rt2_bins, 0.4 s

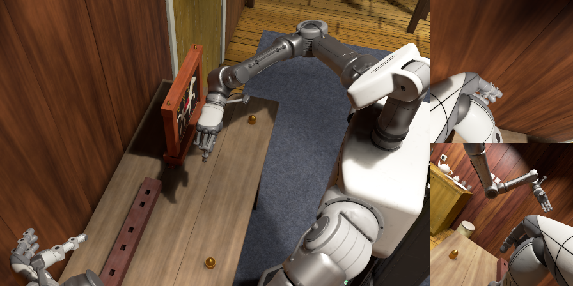R 497 -58 243, -3 46 -89, -9 88 47, 34, tips 13 16 134, 16 85 135, 7 47 80, -11 43 72. L 619 436 487, 12 -91 -40, -92 -25 29, 104, tips 9 10 133, 25 -112 135, 7 -113 135, -11 -113 131. Base. Camera 155 692 1305, 25 -58 -78, -92 -39 0

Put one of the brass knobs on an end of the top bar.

0 108 163 101 124 100 178 172 128 128 128 128 128 128 128 128 128 128 128 128 128 128 128 128 128 128 0 128 128 128 128 128 128 128 128 128 128 128 128 128 128 128
